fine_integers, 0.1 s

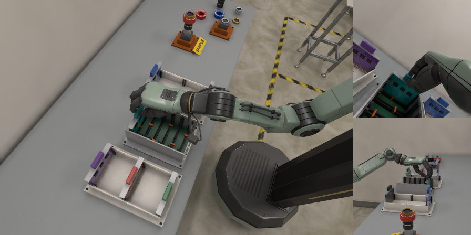R 681 312 122, 51 7 -86, 85 14 51, 6, tips 21 48 146, 27 74 151, 5 72 152, -16 63 146. Camera 470 584 698, 15 -47 -87, -89 -46 9
68097,31156,12234,17704,20782,5586,645,2074,4794,14644,2690,7447,15107,462,7250,15189,-1607,6304,14560

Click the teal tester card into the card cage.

68128,31293,10823,17717,20771,5499,0,2174,5894,14344,2627,5561,14441,562,5750,14589,-1608,6300,14561
